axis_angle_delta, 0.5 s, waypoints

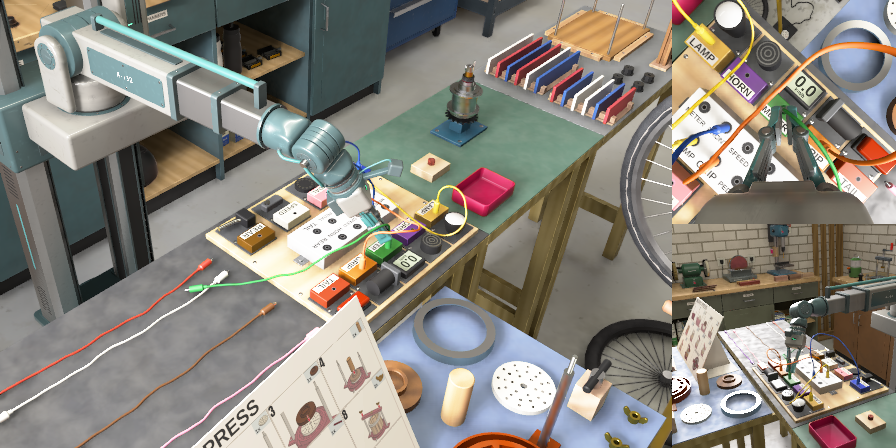R 759 138 71, 40 38 -83, 71 -71 2, 5. Camera 1369 -743 960, -49 60 -63, 75 66 5

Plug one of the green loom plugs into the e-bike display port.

position: 0.0 0.0 -0.2; rotation: -0.43 0.90 0.00 1.7; gripper: 0.0
